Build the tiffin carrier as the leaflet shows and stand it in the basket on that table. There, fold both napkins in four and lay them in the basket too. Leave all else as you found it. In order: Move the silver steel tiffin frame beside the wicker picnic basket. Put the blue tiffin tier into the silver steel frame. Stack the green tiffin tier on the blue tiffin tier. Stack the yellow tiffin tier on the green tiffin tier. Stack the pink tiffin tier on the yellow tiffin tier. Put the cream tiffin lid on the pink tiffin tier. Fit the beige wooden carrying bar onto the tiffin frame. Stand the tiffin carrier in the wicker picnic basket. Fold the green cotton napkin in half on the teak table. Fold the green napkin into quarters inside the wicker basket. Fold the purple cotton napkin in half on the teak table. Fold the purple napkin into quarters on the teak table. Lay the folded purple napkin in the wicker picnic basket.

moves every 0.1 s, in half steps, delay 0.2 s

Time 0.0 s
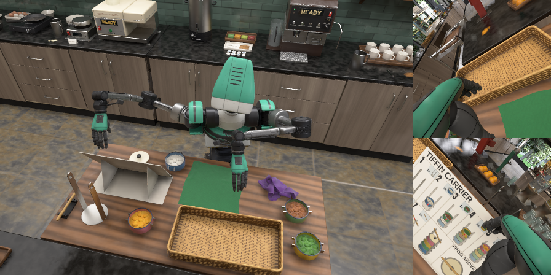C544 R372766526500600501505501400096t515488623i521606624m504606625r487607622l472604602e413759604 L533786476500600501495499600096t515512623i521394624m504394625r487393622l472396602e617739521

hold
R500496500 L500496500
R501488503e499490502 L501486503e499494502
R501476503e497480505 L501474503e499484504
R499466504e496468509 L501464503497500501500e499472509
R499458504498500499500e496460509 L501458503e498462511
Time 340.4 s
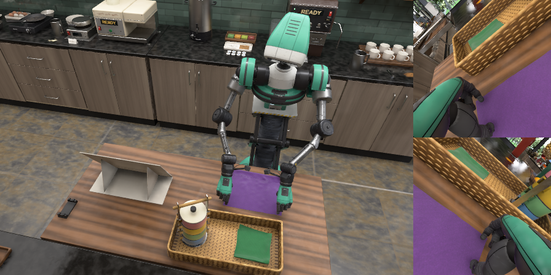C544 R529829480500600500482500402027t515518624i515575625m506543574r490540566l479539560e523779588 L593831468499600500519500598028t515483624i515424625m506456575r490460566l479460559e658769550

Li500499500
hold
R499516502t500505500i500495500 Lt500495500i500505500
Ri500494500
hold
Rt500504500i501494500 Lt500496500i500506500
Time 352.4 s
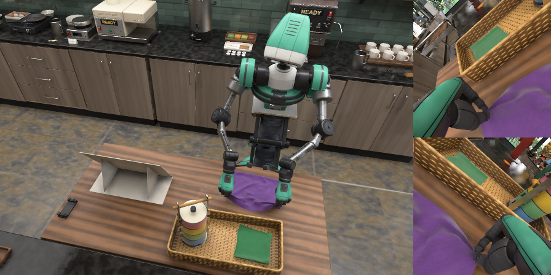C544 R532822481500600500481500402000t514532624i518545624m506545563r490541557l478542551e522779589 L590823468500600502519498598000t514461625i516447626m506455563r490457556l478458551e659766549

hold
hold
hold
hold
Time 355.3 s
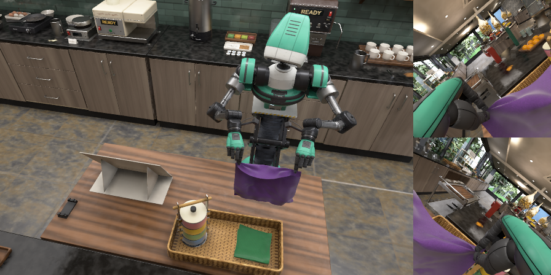C544 R537750472501591458502458409000t514532624i518545624m506545562r490543556l478542551e515764582 L597750461484591461535542584000t514461625i516447626m506455563r490457556l478458551e680749544

L499498502
hold
hold
hold
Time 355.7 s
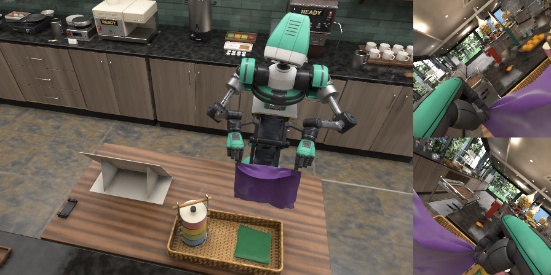C544 R537750472501591458503458409000t514532624i518545624m506545562r490543556l478542551e515764582 L597750461484591461535542584000t514461625i516447626m506455563r490457556l478458551e680749544

L502500501
R496498502 L504500501
R492498502 L510500500
R489498502 L511498498
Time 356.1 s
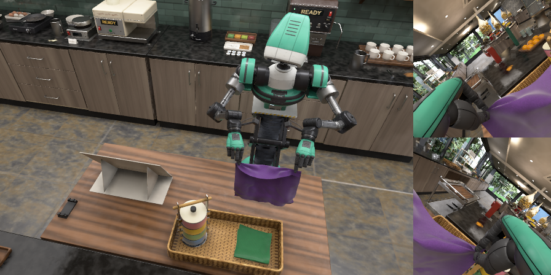C544 R537750472501591458503458409000t514532624i518545624m506545562r490543556l478542551e515764582 L598750461484591461535542584000t514461625i516447626m506455563r490457556l478458551e681749544

R489500502 L511498498
R488500504 L511498498
R488500504 L513500499
R489500502 L513500499
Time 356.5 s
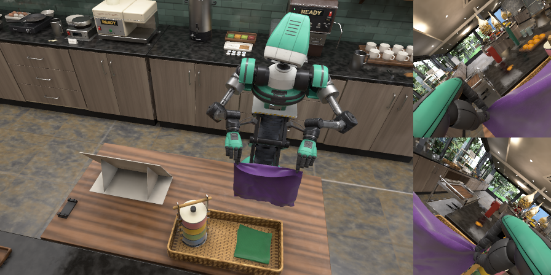C544 R535750472501591458503458409000t514532624i518545624m506545562r490543556l478542551e514763583 L600750461484591461535542584000t514461625i516447626m506455563r490457556l478458551e682749544

R489500502 L513500499
R500500500 L500500500
hold
hold
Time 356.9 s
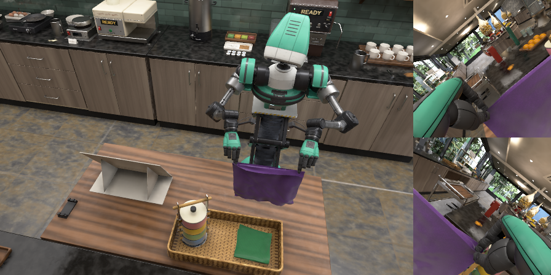C544 R533750473502591458503458409000t514532624i518545624m506545562r490543556l478542551e514764583 L602750460484591461535543583000t515461625i516447626m506455563r490457556l478458551e683749544

R499498502
hold
hold
L502498501
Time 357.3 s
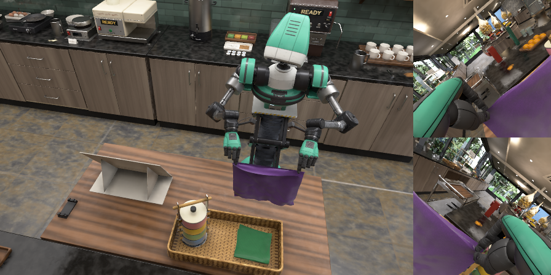C544 R534750473501591458502458409000t514532624i518545624m506545562r490543556l478542551e514763583 L601750460484591461535542584000t514461625i516447626m506455563r490457556l478458551e683749544

hold
hold
hold
hold
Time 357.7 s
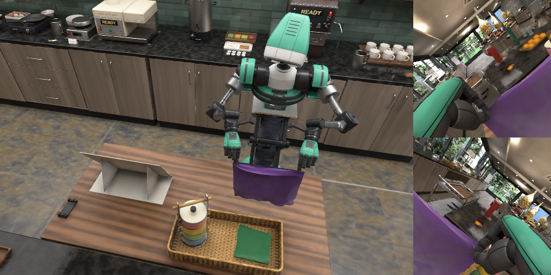C544 R534750473501591458502458409000t514532624i518545624m506545562r490543556l478542551e514763583 L601750460484591461535542584000t514461625i516447626m506455563r490457556l478458551e683749544

hold
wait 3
R499524502 L500522500
R501548503 L500548500
R502568508502500501500 L501568506503500499500
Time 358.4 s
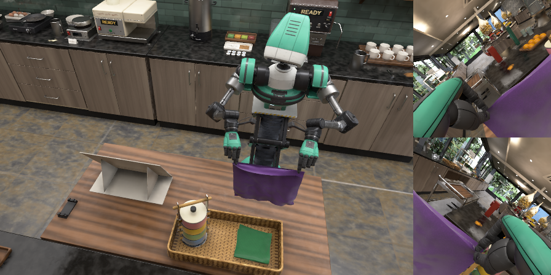C544 R534751473501591458502458409000t514532624i518545624m506545562r490543556l478542551e514764583 L601751460484591461535542584000t514461625i516447626m506455563r490457556l478458551e683750545

R503570517503502502500 L502570516506500499500
R506564533506502502500 L505564532508500498500
R509548547509500501500 L508550549509500497500
R510534560512498501500 L512534561509500497500
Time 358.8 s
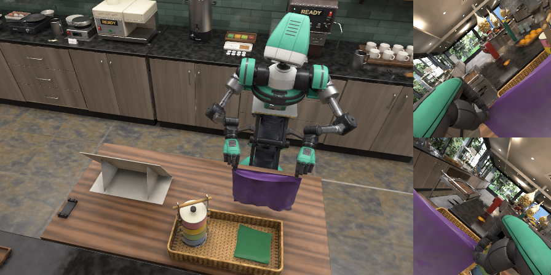C544 R535765476500592460502460408000t514532624i518545624m506545562r490543556l478542551e513771590 L601765464485592464535539585000t514461625i516447626m506455563r490457556l478458551e685756547

R511526566512500501500 L511526566509500497500e532508517
R513528567512500501500 L511530566511500495500e532506517
R511534566510500500500 L511536566511500495500
R510544563510500500500 L510546563511500495500
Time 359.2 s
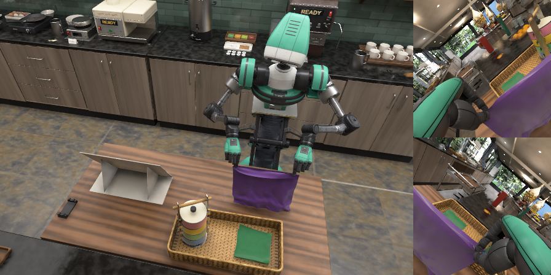C544 R537772489500594467502467406000t514532624i518545624m506545562r490543556l478542551e509775598 L604772477487594470536533587000t514461625i516447626m506455563r490457556l478458551e692759551

R510552560510500500500 L510552560509500497500
R509556557510500500500 L509558557509500497500
R509558557509500501500 L509558557508500496500
R509558557509498501500 L511558556508500496500
